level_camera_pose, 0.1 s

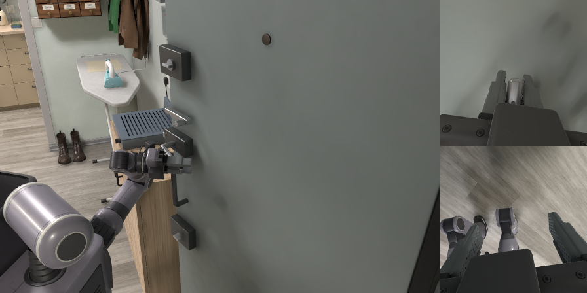R -196 916 437, 0 100 0, -25 0 -97, 94. L -96 628 1070, 100 6 -2, -5 92 38, 23. Camera 1752, 0 46 89, 100 -1 0
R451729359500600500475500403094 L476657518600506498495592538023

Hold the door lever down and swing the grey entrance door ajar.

L476653517600495497505596526000
